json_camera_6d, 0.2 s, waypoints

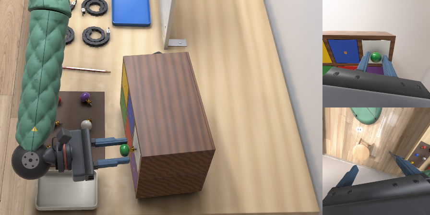R -664 -153 1061, -11 60 80, 78 -44 43, 110. L -89 101 1241, 98 -9 19, 15 91 -39, 36. Camera 1222, 10 -60 -80
{"right": {"position": [-0.664, -0.153, 1.061], "rotation": [-0.610, -0.671, 0.421, 0.785, -0.441, 0.435], "gripper": 0.110}, "left": {"position": [-0.089, 0.101, 1.241], "rotation": [0.134, -0.414, -0.900, 0.153, 0.906, -0.393], "gripper": 0.036}}

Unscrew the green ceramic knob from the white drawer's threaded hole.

{"right": {"position": [-0.664, -0.154, 1.061], "rotation": [-0.610, -0.671, 0.422, 0.785, -0.442, 0.434], "gripper": 0.110}, "left": {"position": [-0.089, 0.100, 1.240], "rotation": [0.173, -0.173, -0.969, 0.112, 0.981, -0.156], "gripper": 0.025}}
